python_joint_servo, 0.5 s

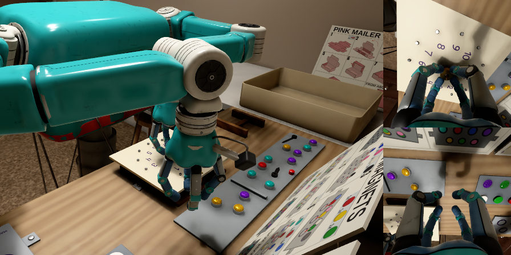R joints 86 50 -63 90 -88 97 14, 516 -193 97, -1 1 -100, -72 -69 0, 31, tips 0 -22 123, 22 0 123, 0 22 123, -22 0 123. L joints 96 16 -72 96 -90 91 159, 361 -56 59, 1 0 -100, 48 88 0, 21, tips 0 16 123, 17 0 123, 0 -18 123, -17 0 123. Torso joints 310. Base. Camera 735 -515 419, -51 73 -46, 80 60 6
right.servo_j([1.501, 0.874, -1.105, 1.569, -1.534, 1.698, 0.240])
right.gripper.move(0.031)
right.move_thumb(0.000, -0.022, 0.123)
right.move_index(0.022, 0.000, 0.123)
right.move_middle(0.000, 0.022, 0.123)
right.move_ring(-0.022, 0.000, 0.123)
left.servo_j([1.674, 0.287, -1.249, 1.673, -1.573, 1.592, 2.782])
left.gripper.move(0.021)
left.move_thumb(0.000, 0.016, 0.123)
left.move_index(0.017, 0.000, 0.123)
left.move_middle(0.000, -0.018, 0.123)
left.move_ring(-0.017, 0.000, 0.123)
torso.move(0.310)
base.move(0.000, 0.000, 0.000)

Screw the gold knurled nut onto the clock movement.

right.servo_j([1.500, 0.874, -1.105, 1.567, -1.534, 1.698, 0.239])
right.move_middle(0.000, 0.023, 0.123)
right.move_ring(-0.023, 0.000, 0.124)
left.servo_j([1.666, 0.279, -1.260, 1.662, -1.576, 1.592, 2.777])
left.gripper.move(0.006)
left.move_thumb(0.000, 0.012, 0.121)
left.move_index(0.010, 0.002, 0.120)
left.move_middle(-0.001, -0.012, 0.121)
left.move_ring(-0.010, 0.002, 0.120)
